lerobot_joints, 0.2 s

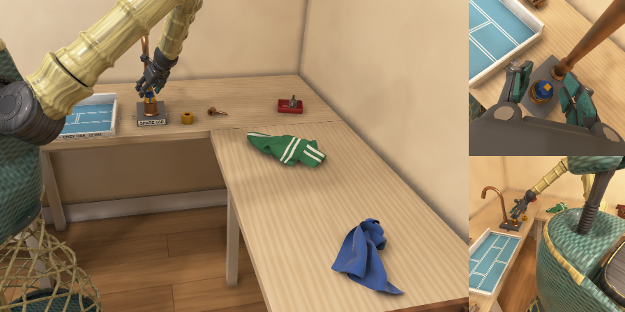R joints 137 31 24 117 4 -11 103, 720 -89 997, 28 61 -75, 91 -41 0, 60. Torso joints 638. Base. Camera -522 -1013 1604, 79 34 -52, 41 -91 3
{"j1.pos": 137.1, "j2.pos": 31.1, "j3.pos": 24.0, "j4.pos": 117.0, "j5.pos": 4.4, "j6.pos": -11.3, "j7.pos": 103.0, "grip.pos": 53, "t1.pos": 637.7, "forward.pos": 0.0, "left.pos": 0.0, "turn_left.pos": 0.0}

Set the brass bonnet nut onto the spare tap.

{"j1.pos": 140.0, "j2.pos": 31.7, "j3.pos": 22.6, "j4.pos": 117.6, "j5.pos": 4.7, "j6.pos": -13.1, "j7.pos": 103.2, "grip.pos": 53, "t1.pos": 637.7, "forward.pos": 0.2, "left.pos": 0.0, "turn_left.pos": 0.0}
